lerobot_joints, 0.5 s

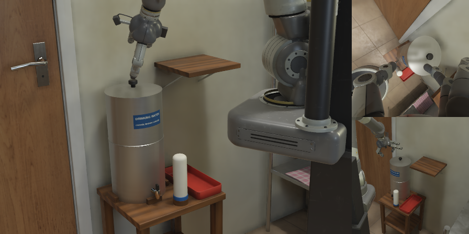R joints -38 7 -45 122 -6 31 42, 589 -57 1019, 43 -11 -90, 48 -81 33, 70, tips 0 -48 176, 30 123 159, 0 45 178, -30 123 159. Torso joints 707. Base. Camera -351 1169 1356, 51 -80 -32, -84 -53 -3
{"j1.pos": -38.4, "j2.pos": 7.3, "j3.pos": -44.6, "j4.pos": 122.0, "j5.pos": -5.8, "j6.pos": 31.3, "j7.pos": 41.9, "grip.pos": 46, "thumb_x.pos": 0.0, "thumb_y.pos": -47.6, "thumb_z.pos": 175.8, "index_x.pos": 30.3, "index_y.pos": 122.8, "index_z.pos": 158.7, "middle_x.pos": 0.0, "middle_y.pos": 45.3, "middle_z.pos": 178.2, "ring_x.pos": -30.3, "ring_y.pos": 123.1, "ring_z.pos": 158.5, "t1.pos": 706.8, "forward.pos": 0.0, "left.pos": 0.0, "turn_left.pos": 0.0}

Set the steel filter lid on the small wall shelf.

{"j1.pos": -33.2, "j2.pos": 10.0, "j3.pos": -45.9, "j4.pos": 126.6, "j5.pos": 19.1, "j6.pos": 10.4, "j7.pos": 63.4, "grip.pos": 45, "thumb_x.pos": 0.0, "thumb_y.pos": -47.5, "thumb_z.pos": 176.2, "index_x.pos": 30.3, "index_y.pos": 125.6, "index_z.pos": 156.0, "middle_x.pos": 0.0, "middle_y.pos": 45.2, "middle_z.pos": 178.5, "ring_x.pos": -30.3, "ring_y.pos": 125.3, "ring_z.pos": 156.9, "t1.pos": 707.3, "forward.pos": 0.1, "left.pos": 0.0, "turn_left.pos": 0.0}
